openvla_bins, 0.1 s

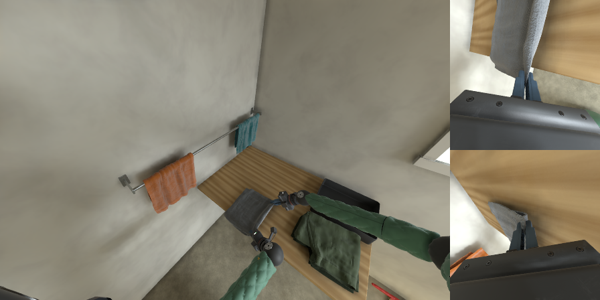R 321 354 1005, -66 37 66, 54 84 6, 5. L 153 473 853, -27 10 96, 54 84 7, 5. Base. Head 9 37. Camera 1706, 0 -79 -61

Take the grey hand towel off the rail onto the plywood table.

128 128 128 128 128 128 0 128 128 128 128 128 128 0 128 128 128 128 128
